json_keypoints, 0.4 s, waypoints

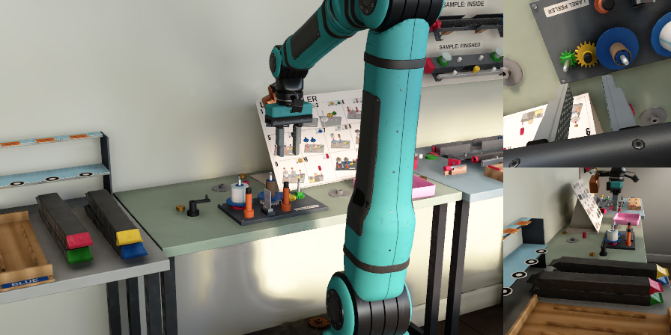R 520 62 139, 0 1 -100, -26 97 1, 32. Camera -1042 405 568, 95 -15 -28, -16 -99 -1
{"arm": {"points": [519.8, 61.1, 259.1, 526.7, 36.5, 139.0, 513.3, 87.1, 139.3]}}

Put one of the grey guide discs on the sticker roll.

{"arm": {"points": [560.1, -89.1, 173.1, 559.8, -115.2, 53.1, 560.1, -62.8, 53.2]}}
